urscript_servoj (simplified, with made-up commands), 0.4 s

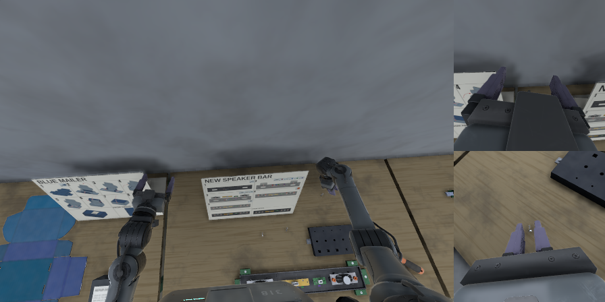R joints 7 32 -4 58 -34 -91 -21, 308 -580 63, -46 -49 -74, -74 68 1, 23. L joints -45 12 0 138 0 -30 0, 371 252 312, 89 -6 -46, -15 -98 -15, 94. Torso joints 637. Base. Head -4 68. Camera 217 -4 945, 38 -3 -93, -7 -100 0
right: servoj([0.1147, 0.5544, -0.0717, 1.0206, -0.5951, -1.5955, -0.3595])
right: rq_move(192)
left: servoj([-0.7867, 0.2104, 0.0003, 2.4097, 0.0011, -0.5213, 0.0028])
left: rq_move(0)
set_torso([0.637])
set_base([0.000, 0.000, 0.0000])
set_head([-0.0699, 1.1854])

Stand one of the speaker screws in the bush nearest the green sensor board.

right: servoj([0.1484, 0.5596, -0.1408, 0.9502, -0.5574, -1.5441, -0.3542])
